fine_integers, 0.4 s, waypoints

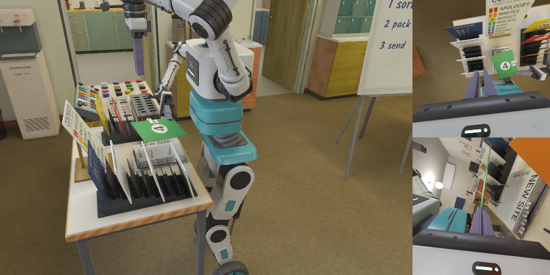R 226 -108 953, 2 99 -14, 19 -14 -97, 1. L 361 146 1267, 0 0 -100, 6 -100 0, 14. Base. Camera 425 1107 1540, -26 -83 -49, -96 29 3
22600,-10821,95308,-17044,-1486,-1631,148,36104,14592,126697,-31358,-970,-40,1368,0,0,0

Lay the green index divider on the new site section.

21677,-10213,91102,-16110,1446,-2099,0,36108,14590,126696,-31353,-963,-22,1368,-7,1,-1
